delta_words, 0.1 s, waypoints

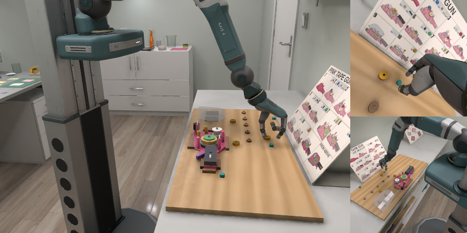R 326 430 915, 0 100 0, 96 0 -26, 20, tips 15 21 125, 16 67 126, 6 44 74. Base. Camera 493, -1 36 93, 100 3 0

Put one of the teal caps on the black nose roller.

R right 0 tipaway 0 close 4t500503499i500494498m500500499 B500500499
